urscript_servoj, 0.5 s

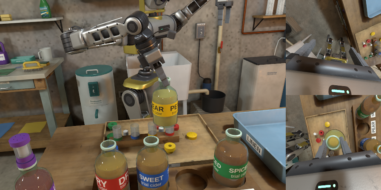R joints 85 99 -72 108 -72 84 -34, 359 -439 286, 28 27 -92, 69 -72 0, 40. L joints 136 34 -104 98 -51 97 -118, 383 127 427, 0 0 -100, 0 -100 0, 110. Torso joints 472. Base. Camera 717 -1050 529, -55 74 -38, 82 57 -5
servoj([1.4872, 1.7364, -1.2506, 1.8819, -1.2584, 1.4613, -0.5926]) # right
rq_move(162) # right
servoj([2.3686, 0.5860, -1.8233, 1.7061, -0.8974, 1.6976, -2.0632]) # left
rq_move(0) # left
set_torso([0.472])
set_base([0.000, 0.000, 0.0000])

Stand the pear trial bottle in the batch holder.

servoj([1.4379, 1.5618, -1.2271, 1.6450, -1.4405, 1.3921, -0.3043]) # right
rq_move(197) # right
servoj([2.3695, 0.5902, -1.8233, 1.7108, -0.8974, 1.6969, -2.0625]) # left
